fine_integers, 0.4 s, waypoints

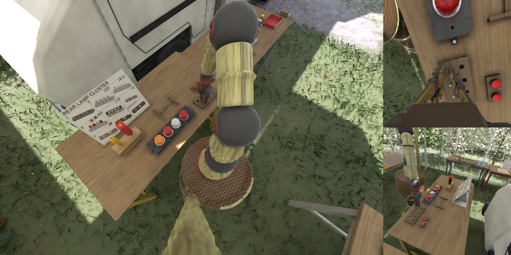R 419 -253 60, -1 0 -100, 100 3 -1, 18. Base. Camera 23 153 897, 31 -24 -92, -60 -80 0
41916,-25297,6038,-21876,-22460,39,1757,0,0,0

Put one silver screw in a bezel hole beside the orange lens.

41924,-25069,5994,-21874,-22456,35,1757,-2,-11,0
